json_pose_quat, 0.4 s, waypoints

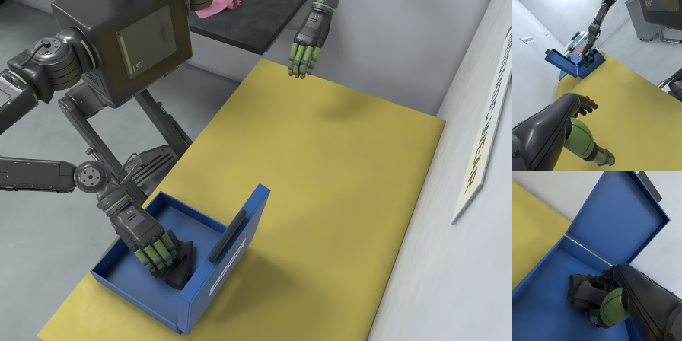R 479 -318 32, 31 0 -95, 95 1 31, 37, tips 15 21 125, 21 73 125, 4 73 125, -12 74 122, -28 75 109. L 381 283 144, 3 -8 -100, -22 97 -9, 88, tips 15 5 124, 21 -98 125, 4 -98 125, -12 -99 121, -28 -96 106. Base. Camera 921 -498 906, -40 44 -80, 74 67 0
{"right": {"position": [0.479, -0.318, 0.032], "rotation": [0.109, 0.695, 0.701, 0.111], "gripper": 0.037, "thumb": [0.015, 0.021, 0.125], "index": [0.021, 0.073, 0.125], "middle": [0.004, 0.073, 0.125], "ring": [-0.012, 0.074, 0.122], "little": [-0.028, 0.075, 0.109]}, "left": {"position": [0.381, 0.283, 0.144], "rotation": [0.011, -0.109, 0.993, -0.044], "gripper": 0.088, "thumb": [0.015, 0.005, 0.124], "index": [0.021, -0.098, 0.125], "middle": [0.004, -0.098, 0.125], "ring": [-0.012, -0.099, 0.121], "little": [-0.028, -0.096, 0.106]}, "base": [0.000, 0.000, 0.000]}

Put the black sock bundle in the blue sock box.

{"right": {"position": [0.479, -0.316, 0.108], "rotation": [0.107, 0.694, 0.703, 0.110], "gripper": 0.064, "thumb": [0.014, 0.006, 0.124], "index": [0.021, 0.087, 0.126], "middle": [0.004, 0.087, 0.125], "ring": [-0.012, 0.087, 0.122], "little": [-0.027, 0.087, 0.110]}, "left": {"middle": [0.004, -0.098, 0.126], "ring": [-0.012, -0.100, 0.122], "little": [-0.028, -0.099, 0.105]}}
